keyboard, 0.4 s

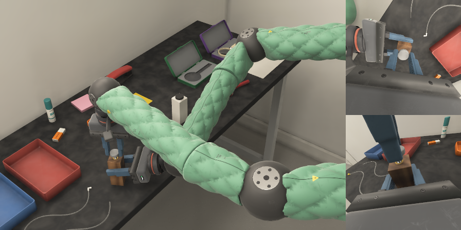R -206 924 898, -97 22 14, 15 0 99, 40. L -194 858 896, 0 100 0, -99 0 13, 29. Camera 986, -2 63 78, 100 3 0

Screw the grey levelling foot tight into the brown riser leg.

R> x10 L> w1 e47 x29
